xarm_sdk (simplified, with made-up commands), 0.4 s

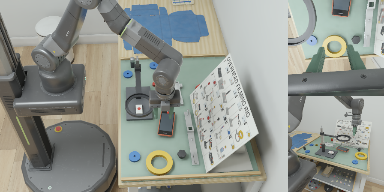R 514 -296 227, -1 0 -100, 100 0 -1, 44. Base. Camera 411 -1125 1285, 2 66 -75, 100 -4 -1
arm.set_servo_cartesian([513.7, -296.1, 226.9, -179.6, -0.2, 90.2])
arm.set_gripper_position(336)
base.move(0.0, 0.0, 0.0)

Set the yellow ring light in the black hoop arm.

arm.set_servo_cartesian([534.5, -360.6, 159.7, -179.7, 0.2, 90.2])
base.move(0.0, -0.1, 0.0)
